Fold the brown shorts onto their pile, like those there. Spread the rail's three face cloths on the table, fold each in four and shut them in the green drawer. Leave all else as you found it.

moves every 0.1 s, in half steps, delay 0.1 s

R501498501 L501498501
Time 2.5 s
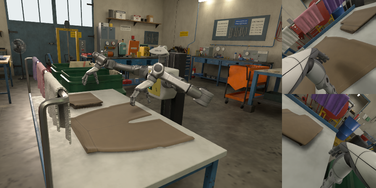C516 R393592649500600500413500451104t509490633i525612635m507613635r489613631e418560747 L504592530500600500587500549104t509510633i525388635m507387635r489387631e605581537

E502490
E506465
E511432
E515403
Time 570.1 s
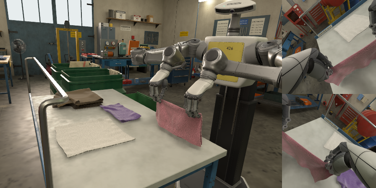C516 R529569475514599509419517444000t519549632i528562636m507562636r489553632e498523563 L560569430514599509581483556000t519450631i526435636m507438635r488444631e646524387

Rt503529484 Lt503473485
Rt503529484 Lt503473485
Rt503529484 Lt503473485
R501500501t503529484 L501500501501502499500t503473485
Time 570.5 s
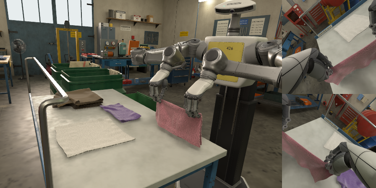C516 R529569475514599509419517444000t519549632i528562636m507562636r489553632e498523563 L560569430514599509581483556000t519450631i526435636m507438635r488444631e646524387

R499506499501502499500t503529484 L500506500503502497500t503473485
R496512498503502495500t503529484 L496512498503502497500t503473485
R495516497505500493500t503529484 L493516498503502495500t503473485
R493518495503500495500t503529484 L492516500505500493500t503473485
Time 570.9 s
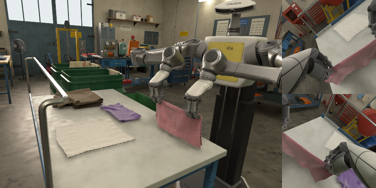C516 R528571475516598511419520445000t519549632i528562636m507562636r489553632e499524563 L559571430516598511581481555000t519450631i526435636m507438635r488444631e645524388

R492518494503500495500t503529484 L490516498505500493500t503473485
R491518492505500493500t503529484 L489518494505500493500t503473485
R488516492506500492500t503529484 L488518492505500493500t503473485
R486516491505500490500t503529484 L485516492506500492500t503473485
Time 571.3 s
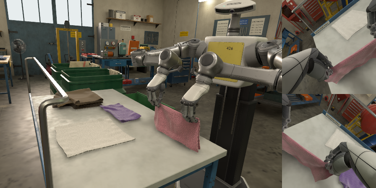C516 R526575473521597515420526446000t519549632i528562636m507562636r489553632e499525562 L557575429522597515580474554000t519450631i526435636m507439635r488444631e643526388

R481516488505500490500t503529484 L481514490506500492500t503473485
R477516486506500492500t503529484e501494489 L475514487506500492500t503473485
R475514484506500489500t503529484e501494489 L474514486506500489500t503473485
R474514483506500489500t503529484 L473516484508500488500t503473485
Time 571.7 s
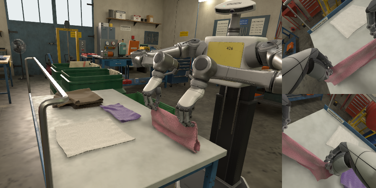C516 R522579470528594519422534447000t519549632i528562636m507562636r489553632e499524560 L552579426528594519578466553000t519450631i526435636m507439635r488444631e638526390

R474516483508500488500t503529484 L474516483508500488500t503473485
R473518484506500489500t503529484 L475518484508500491500t503473485
R474520486506500489500t503529484 L475520484508500491500t503473485
R477524486506500489500t503529484 L475522484506500489500t503473485
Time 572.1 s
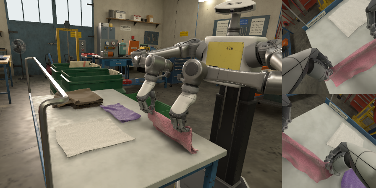C516 R516583467536590524426544449000t519549632i528562636m507561636r489553632e500526556 L547583423536590525574456550000t519450631i526435636m507439635r488444631e632527392

R475524484508500491500t503529484 L475524484506500489500t503473485
R477526486508500491500t503529484 L477526486506500489500t503473485
R478526485506500489500t503529484 L477528486508500491500t503473485
R480526486506500489500t503529484 L480526486508500491500t503473485
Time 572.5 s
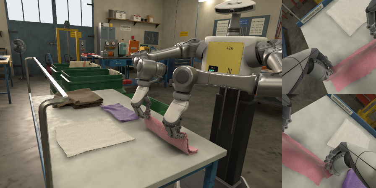C516 R512588464543585530430553452000t518549632i528561636m507561636r489553632e502528551 L542588419544585530570447547000t519450631i526435636m507439635r488444631e624529395

R478526487508500491500t503529484 L480526486506500489500t503473485
R478526487506500492500t503529484 L480524486505500490500t503473485
R478524487506502492500t503529484 L479524489506500492500t503473485
R481522488505500493500t503529484 L479522489505500493500t503473485
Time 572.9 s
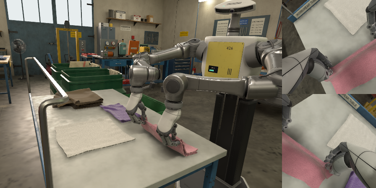C516 R507593461549580534434560455000t518549632i528561636m507561636r489553632e504529546 L538593417550580534566440545000t519450631i526435636m507439635r488444631e619530398

R482520489505500493500t503529484 L482522489505500493500t503473485
R485520489505500493500t503529484 L484520488505500493500t503473485
R485518489505500493500t503529484 L485518489505500493500t503473485
R485518492503500495500t503529484 L485516492503500495500t503473485
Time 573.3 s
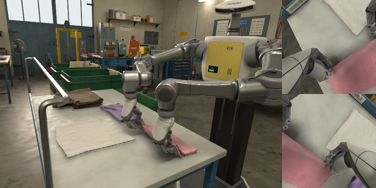C516 R503599458555575537438566458000t518549632i528561636m507561636r489553632e508531537 L534599414555574538562433541000t519450631i526435636m507439635r488444631e610532404

R488516492502500496500t503529484 L488516492502500496500t503473485
R489514494503500497500t503529484 L490514495502500496500t503473485
R492510497503500497500t503529484 L492512497502500496500t503473485
R496508498503500497500t503529484 L495508497t503473485
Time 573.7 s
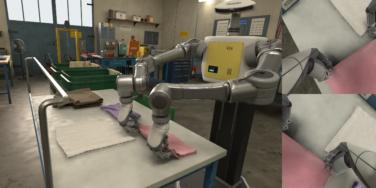C516 R500602456558572539441570460000t518549632i528561636m507561636r489553632e511532532 L531602412558571539559430540000t519450631i526435636m507439635r488444631e605533408

R497504500t503529484 L497504500501500499500t503473485
Rt503529484 L501498501500500500500t503473485
R503498503499500501500t503529484 Lt503473485
Rt503529484 Lt503473485
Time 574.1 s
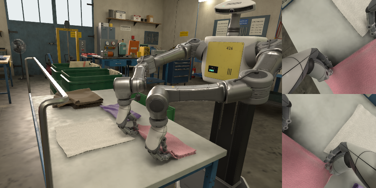C516 R499603456558571540441571460000t518549632i528561636m507561636r489553632e511532531 L530603412559571540558429539000t519450631i526435636m507439635r488444631e604533409

Rt503529484 Lt503473485
Rt503529484 Lt503473485
Rt503529484 Lt503473485
Rt503529484 L503498500t503473485
Rt503529484 Lt503473485
Rt503529484 Lt503473485
Rt503529484 Lt503473485
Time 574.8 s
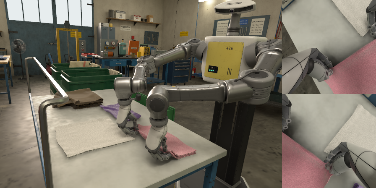C516 R500603456558571540441570460000t518549632i528561636m507561636r489553632e511532531 L530603411558571540559429540000t519450631i526435636m507439635r488444631e604533409

Rt503529484 Lt503473485
Rt503529484 Lt503473485
R503496503t502524488i494480492m499489495r500501500 Lt502478488i496522491m499509495r500499500
Rt500511496i495488495m499493497r500504500 L505496503t500492497i497514496m500505498r500497500
R504494504t498493502i497499499m499500499r500508500 L507494505t498509502i498503499m500498500r500492500
R505494503t498491502i497500499m500499499r500506500 L507494505t498510503i498502499m501500500r500495500
R504494504t498489502i497500499m500501499r500507500 L505494503t498513502i499500498m500498499r500494500
R504494504i498500499m500500499r500502500 L504494504t498508502i500500499m500500499r500499500
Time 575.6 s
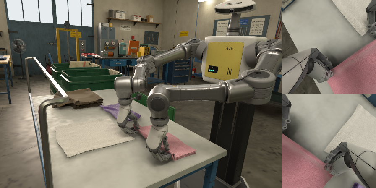C516 R500602456558571540441570460003t517542634i526561636m506561635r489560632e511532532 L531602412558571540559429540005t517459634i525438635m507438636r488438631e605533408

R505494506t499494501i499503500m500504500r500504500 L504494504t499506500i500497500m500497500r501496500
R505494506t499495500i500506500m500506500r500506500 L505494506t499505500i500494501m500494500r501494500
R505494506t499493500i501509501m500509501r500510500 L507494505t499507500i500491501m500491501r500490500
R505494503t499492499i501510500m500510500r500510500 L505494503t499507500i500491500m500491500r500491500
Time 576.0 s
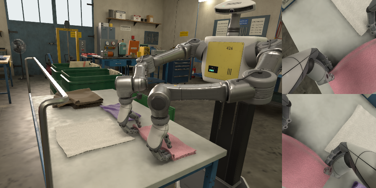C516 R501602457558571540441570460015t516534635i524566635m506566635r489566632e510532533 L531602412558571540559429540018t516467634i525433635m507433635r489433631e606533407

R500492500r500507500 L499492499i500494500m500494500
R492490494499500501500m500504500 L492490494497500503500
R486488491497500505500 L485488492497500505500r500499500
R484486491495500507500 L484486491497500505500
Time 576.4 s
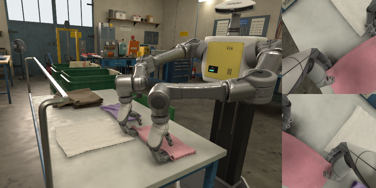C516 R500600456558572539441570460031t515527634i525574635m506574635r489575632e510531532 L530600411558572539559430540031t515473634i525426635m507426635r489425631e605532408

R484482491495500507500 L485482492497500505500e483484508
R484478491497500505500 L485478492495500507500
R488474492497500505500 L488472492495500507500
R489470494495500507500 L489468491495500507500
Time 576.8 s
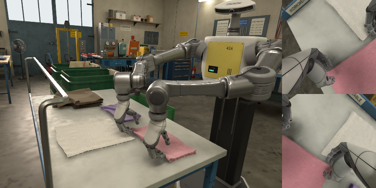C516 R496597453555575537438566458031t515527634i525574635m506575635r489575632e510529531 L526597409555575537562434542031t515473634i525426635m507426635r489425631e604529408

R490468495495500507500e497480497 L492468494495500507500
R493466495496500504500e497476494 L493468495496500504500
R497466497496500504500e497482497 L496468498496500504500
R497468500497500505500 L497468500497500505500
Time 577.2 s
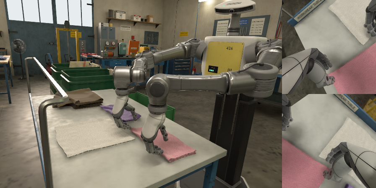C516 R494592452552578535435563456031t515527634i525574635m506575635r489575632e509525531 L524592407552578535564437544031t515473634i525426635m507426635r489425631e604526407

R499478501 L500476500
R501488501499500501500
L501496501
hold
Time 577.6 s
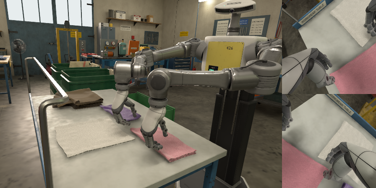C516 R493587451550580534434560455031t515527634i525574635m506575635r489575632e508523533 L524587407550580534566440545031t515473634i525426635m507426635r489425631e605524405

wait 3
R503498503
hold
R503498503
hold
hold
L503498500
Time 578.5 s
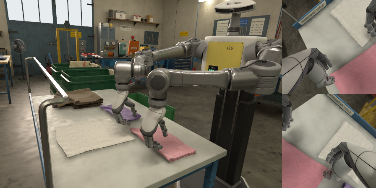C516 R493587451550580534434560455031t515527634i525574635m506575635r489575632e508523533 L523587407550580534566439545031t515473634i525426635m507426635r489425631e605524405

L506498497 B500499499
L510498493 B500497498
L515498489500498500500 B500496496
L519496485 B500494495
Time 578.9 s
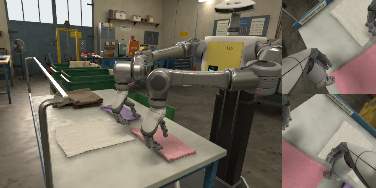C516 R492587453550580534434560456031t515527634i525574635m506575635r489575632e507523535 L524587406550580534566439545031t515473634i525426635m507426635r489425631e605524405

L524496479500498500500 B500492493
L530498473500496500500 B500490492
L532498470500496500500 B500489491
L537498466500496500500 B500488490
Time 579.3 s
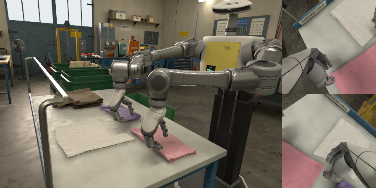C516 R488587459551580532433560457031t515527634i525574635m506575635r489575632e505523541 L524587406550580534566440545031t515473634i525426635m507426635r489425631e605524405

L539498463500496500500 B500487488
L543498458499494499500 B500486487
L546498455499494499500 B500485487
L547496453500494500500 B500484487
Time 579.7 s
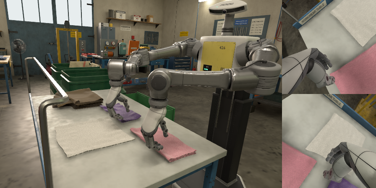C516 R482587470552580531431560460031t515527634i525574635m506575635r489575632e501523551 L524587406550580534566440545031t515473634i525426635m507426635r489425631e605524406

L549498453500494500500e538492478 B500483486
L551498452500494500500 B500483485
L551496452500494500500 B500483485
L550496451500494500500 B500483485
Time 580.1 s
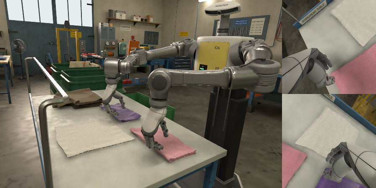C516 R475587482553580528429560462031t515527634i525574635m506575635r489575632e498523562 L524587406550580534566440545031t515473634i525426635m507426635r489425631e605523408

L550498451500494500500 B500483486
L549498453500496500500 B500483486
L548498454500496500500 B500484486
L545498457500494500500 B500485486
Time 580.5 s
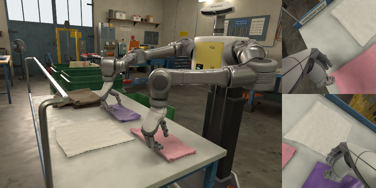C516 R468587495554580526428560465031t515527634i525574635m506575635r489575632e495523574 L524587406550580534566440545031t515473634i525426635m507426635r489425631e605522411

L543496458500494500500 B500486487
L540498463498496499500 B500486489
L537498466498496499500 B500487490
L531496471500496500500 B500489491
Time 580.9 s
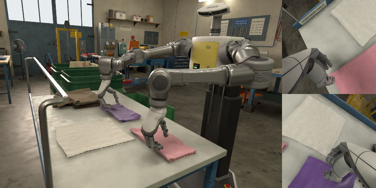C516 R463587506555580524427560468031t515527634i525574635m506575635r489575632e493523584 L524587406550580534566440545031t515473634i525426635m507426635r489425631e604521414

L528498474500496500500 B500491491
L525498477 B500492493
L520498483500498500500 B500493494
L514496488 B500495496
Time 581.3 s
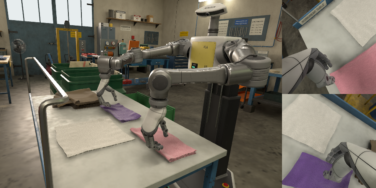C516 R461587513556580523426560469031t515527634i525574635m506575635r489575632e491523590 L524587407550580534566440545031t515473634i525426635m507426635r489425631e604521417

L509498494 B500497497
Le489496502
hold
hold
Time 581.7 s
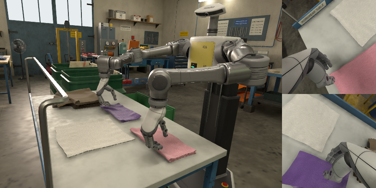C516 R460587514556580523426560470031t515527634i525574635m506575635r489575632e491523591 L524588407550580534566440544031t515473634i525426635m507426635r489425631e603519417

hold
hold
hold
E484502
E456506
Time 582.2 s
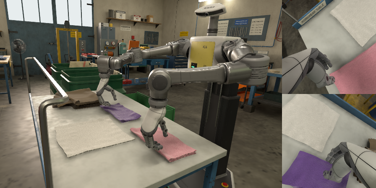C516 R460587514556580523426560470031t515527634i525574635m506575635r489575632e491523591 L524587407550580534566440545031t515473634i525426635m507426635r489425631e603519417

E422511
E398515
E391516
E406514
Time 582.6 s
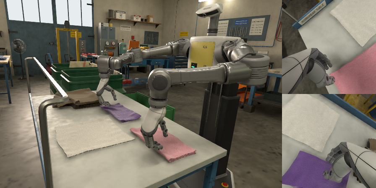C516 R460587514556580523426560470031t515527634i525574635m506575635r489575632e491523591 L524588407550580534566440544031t515473634i525426635m507426635r489425631e603519417

E437509
hold
hold
hold
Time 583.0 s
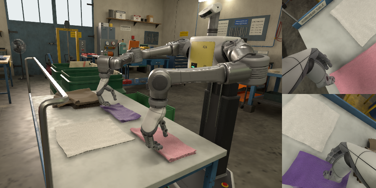C516 R460587514556580523426560470031t515527634i525574635m506575635r489575632e491523591 L524588407550580534566440544031t515473634i525426635m507426635r489425631e603519417

hold
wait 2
R504496504496492502500t500498500i500502500m500502500r500502500
R508492508492482502500
R510492510490478504500t499495500i500506500m500505500r500505500
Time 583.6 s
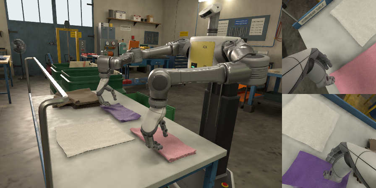C516 R460587514554581524427559466033t515526634i525575635m506576635r489576632e491523594 L524588407550580534566440544031t515473634i525426635m507426635r489425631e603519417

R510492510490476504500t500498500i500502500m500502500r500502500
R510492510490476504500t499495500i500504500m500504500r500504500
R510490510490474502500t500498500i500501500m500501500r500502500 L502498502
R512492510488474502500t499495500i500505500m500505500r500505500
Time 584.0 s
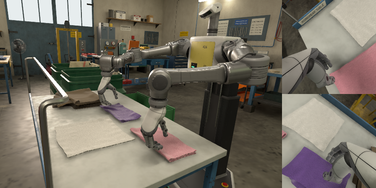C516 R462586516547584527433554450041t514522634i525579635m506580635r489580632e490524599 L524587407550580534566440545031t515473634i525426635m507426635r489425631e603519417

R512492512488472504500t500499500i500501500m500501500r500501500
R512494512488472504500t499496500i500504500m500504500r500504500
R512494512486472503500t500499500i500501500m500501500r500501500
R514496513486470503500t499495500i500505500m500505500r500505500
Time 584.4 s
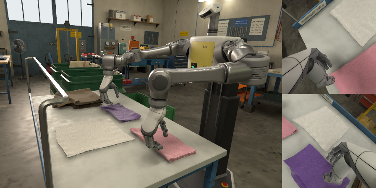C516 R463585518539587528444547432048t513519634i525583635m507583635r489583632e489525606 L524588407550580534566440544031t515473634i525426635m507426635r489425631e603519417

R513496515486470503500t500499500i500501500m500501500r500501500
R514498513486468503500t499496500i500504500m500504500r500504500
R513500515486468503500t500499500i500501500m500501500r500501500
R513502515486468503500t499495500i500504500m500504500r500504500
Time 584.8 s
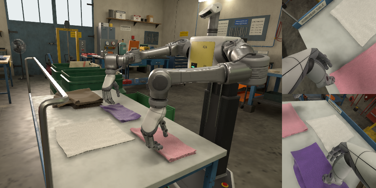C516 R466585520530591527460538417054t513516634i525586635m507586635r489587632e489527613 L524588407550580534566440544031t515473634i525426635m507426635r489425631e603519417

R511502514486468503500t500499500i500501500m500501500r500501500e501504522
R513504515486468503500t499496500i500504500m500504500r500504500
R514506513486468503500t500499500i500501500m500501500r500501500
R512506512486468503500t499496500i500504500m500504500r500504500
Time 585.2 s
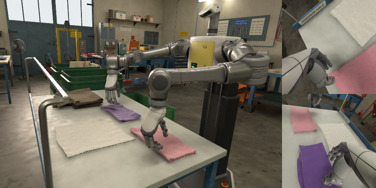C516 R468586522521595524480528406060t512513634i525589635m507589635r488590632e490529619 L524588407550580534566440544031t515473634i525426635m507426635r489425631e603519417

R512508512486468503500t500499500i500501500m500501500r500501500
R512510512486468503500t499496500i500504500m500504500r500504500
R512512512486468503500t499494500i499506500m500506500r500506500
R510514512488470504500t498490500i499510500m500510500r500510500
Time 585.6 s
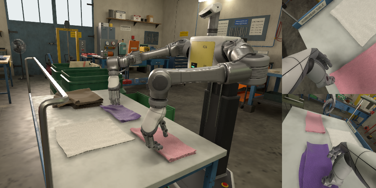C516 R469588524514597519499519402065t512510634i525591635m507592635r488592632e490531622 L524588407550580534566440544031t515473634i525426635m507426635r489425631e603519417

R510514512488470504500t498490500i500510500m500510500r500510500
R510514510488470504500
R510516508488472504500
R508516508488474504500
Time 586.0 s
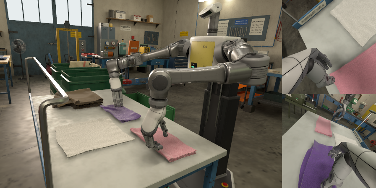C516 R471591526507599511524509403088t510499634i525603635m507603636r488604632e492535625 L524588407550580534566440545031t515473634i525426635m507426635r489425631e603519417

R508518508488474504500
R506518508488474504500
R506518506490476504500
R504516506490478504500
